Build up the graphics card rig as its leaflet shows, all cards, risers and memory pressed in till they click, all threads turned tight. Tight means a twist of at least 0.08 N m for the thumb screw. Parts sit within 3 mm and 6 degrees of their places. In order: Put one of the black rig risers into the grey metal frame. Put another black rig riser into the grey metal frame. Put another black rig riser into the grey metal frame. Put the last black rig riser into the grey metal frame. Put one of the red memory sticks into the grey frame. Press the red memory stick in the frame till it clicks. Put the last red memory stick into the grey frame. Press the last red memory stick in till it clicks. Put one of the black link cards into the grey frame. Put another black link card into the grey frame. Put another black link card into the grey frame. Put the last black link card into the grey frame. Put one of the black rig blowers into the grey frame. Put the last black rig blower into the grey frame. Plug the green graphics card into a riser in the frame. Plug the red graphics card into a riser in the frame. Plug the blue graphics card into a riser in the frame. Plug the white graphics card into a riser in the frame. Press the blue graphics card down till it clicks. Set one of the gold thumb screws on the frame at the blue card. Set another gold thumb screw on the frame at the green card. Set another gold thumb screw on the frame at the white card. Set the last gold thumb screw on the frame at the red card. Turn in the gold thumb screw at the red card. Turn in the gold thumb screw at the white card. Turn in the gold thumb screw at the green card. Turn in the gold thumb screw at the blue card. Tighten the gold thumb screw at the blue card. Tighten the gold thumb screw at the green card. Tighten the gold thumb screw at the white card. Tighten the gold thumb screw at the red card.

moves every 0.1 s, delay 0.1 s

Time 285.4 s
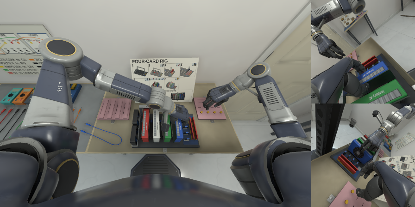C557 R576623326500600500401500483038t515520625i524573626m506573625r490540566l479539560e614592263 L528631305502600500400502497028t514474624i524431625m507431625r490457556l480463558e432547319 E500557

L497501499501499500500
hold
hold
hold
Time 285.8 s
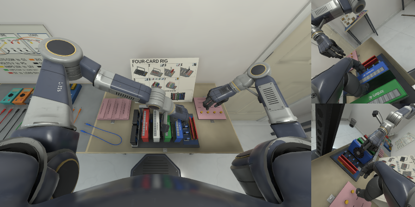C557 R576623326500600500401500483038t515520625i524573626m506573625r490540566l479539560e614592263 L528631305502600501400502496028t514474624i524431625m507430625r490457556l480463558e432547319 E500557

L497501499500499501500
L497501499500498501500
hold
hold
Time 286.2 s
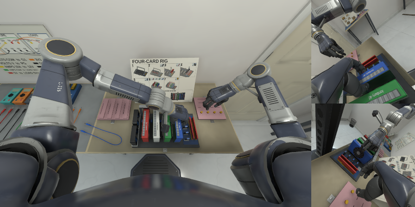C557 R576623326500600500401500483038t515520625i524573626m506573625r490540566l479539560e614592263 L528631305502600501400502495028t514474624i525431625m507430625r490457556l480463558e431547319 E500557

L497503499
L496504499
L495506499
L495508499
L494510499
